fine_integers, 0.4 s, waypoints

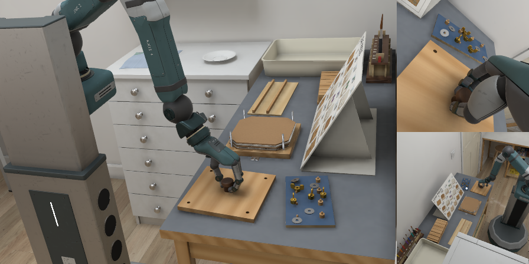R -44 -485 29, 0 -1 -100, -24 -97 1, 13, tips 15 33 123, 22 60 124, 4 62 124. Base. Camera -1042 -857 711, 82 36 -44, 34 -93 -12
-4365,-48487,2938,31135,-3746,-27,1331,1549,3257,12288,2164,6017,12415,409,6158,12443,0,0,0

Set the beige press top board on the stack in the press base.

-4368,-48111,8692,31172,-3829,-13,0,1748,5812,11233,2040,4300,11723,498,5149,12041,1,0,0
